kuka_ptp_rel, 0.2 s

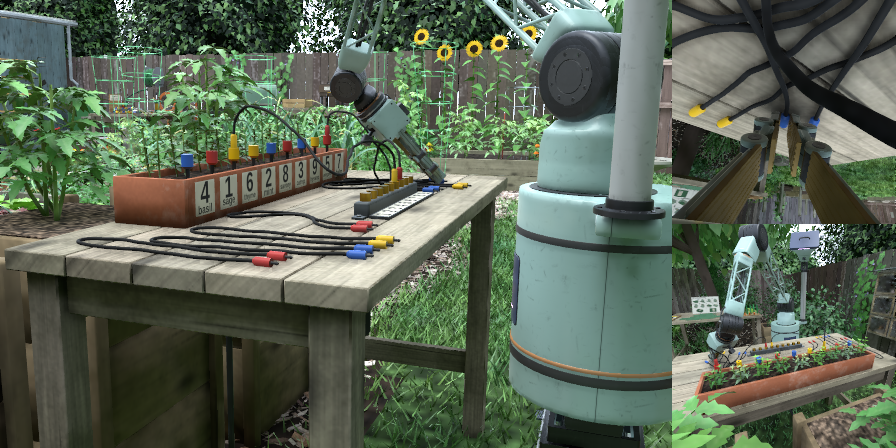R joints 39 48 104 -52 59 -32, 431 -622 27, -59 -39 -70, 55 -84 0, 11. Torso joints 33. Camera 20 1204 228, 35 -92 -18, -93 -36 1

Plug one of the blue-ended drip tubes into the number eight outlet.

PTP_REL {A1 0.58, A2 -3.47, A3 3.83, A4 -2.51, A5 -5.93, A6 1.89}
GRIP(0.0)
